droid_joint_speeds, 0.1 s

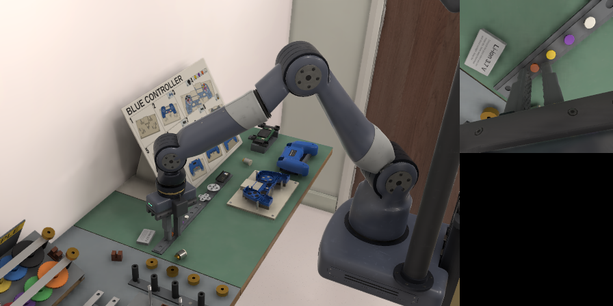R joints -36 47 72 0 62 61, 487 307 21, -1 -1 -100, -43 -90 1, 16. Torso joints 459. Base. Camera -60 1180 858, 36 -78 -51, -90 -44 4

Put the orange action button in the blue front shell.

[-0.01, -0.01, 0.02, -0.03, -0.03, 0.02, 0.85, 0.000, 0.000, 0.000, 0.00]
